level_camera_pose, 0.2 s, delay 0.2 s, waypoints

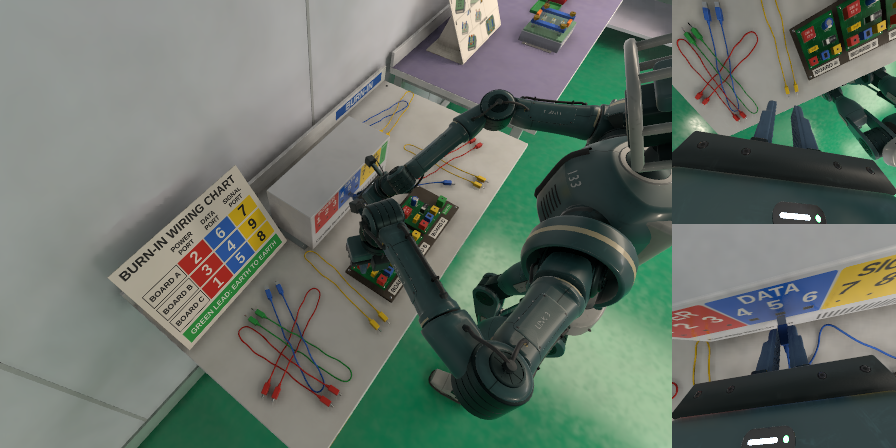R 79 950 758, -49 80 36, 59 1 80, 13. L 82 765 413, -3 100 8, 97 1 24, 22. Base. Camera 1055, 1 82 57, 100 -1 0
R520737440451580536559501580013 L521691353497600508597501524022 B500500500

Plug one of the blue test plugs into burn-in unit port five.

R519737441451580536559501580000 B501501500
